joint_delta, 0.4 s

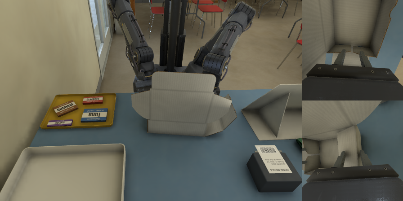R joints -24 20 -3 110 -24 30 37, 486 -69 86, 43 24 -87, 4 -97 -25, 46. L joints -7 28 10 88 -25 71 -62, 486 155 89, 0 0 -100, -100 -4 0, 45. Torso joints 353. Base. Camera 1157 -12 665, -77 -8 -63, -11 99 1

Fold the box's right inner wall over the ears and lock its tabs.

R400556416501356532618476 L503507499502501496499501 T499
